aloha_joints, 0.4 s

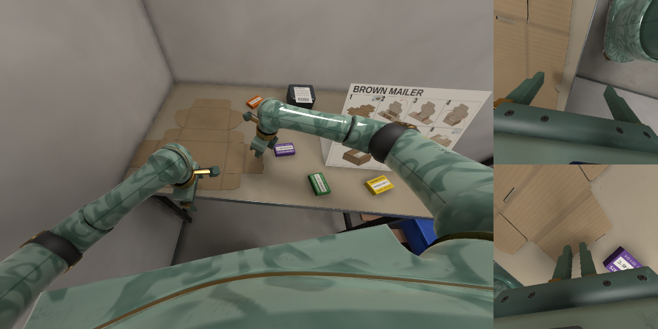R joints 64 30 -76 91 89 -95 36, 495 -125 830, 8 10 -99, 77 -64 0, 14. L joints 38 29 -57 118 88 -132 11, 369 119 836, 7 -1 -100, -97 22 -7, 104. Torso joints 338. Base. Camera 133 -12 1358, 51 -9 -85, -17 -98 0
[0.655, 0.505, -0.994, 2.062, 1.533, -2.302, 0.184, 0.95, 1.115, 0.530, -1.333, 1.591, 1.559, -1.658, 0.637, 0.13, 0.338, 0.000, 0.000, 0.000]

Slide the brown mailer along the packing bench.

[0.655, 0.506, -0.994, 2.062, 1.533, -2.301, 0.182, 0.95, 1.159, 0.285, -1.304, 1.261, 1.540, -1.594, 0.229, 0.04, 0.338, 0.000, 0.000, 0.000]
